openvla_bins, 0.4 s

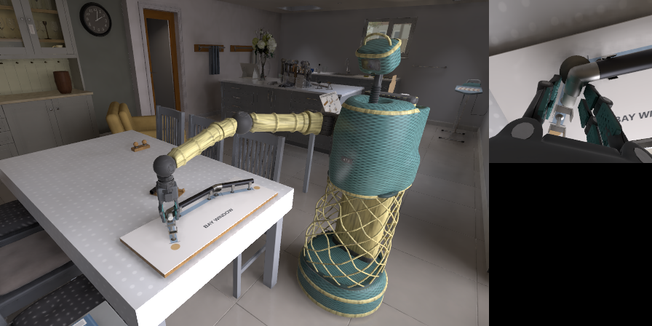R -321 222 1134, -3 91 41, 93 -13 35, 42. Base. Camera 1483, 2 -91 -40

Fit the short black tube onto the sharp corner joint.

129 91 112 128 128 128 96 128 128 128
